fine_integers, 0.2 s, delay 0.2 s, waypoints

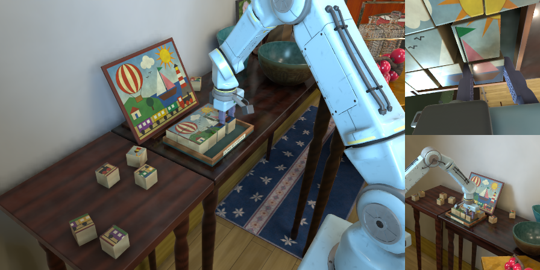R 551 -234 41, 0 0 -100, -2 -100 0, 38. Base. Camera 104 513 595, 47 -68 -57, -82 -58 1
55055,-23436,4131,-31365,353,57,3828,0,0,0

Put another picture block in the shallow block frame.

55292,-23026,3967,-31367,343,50,108,20,1,0
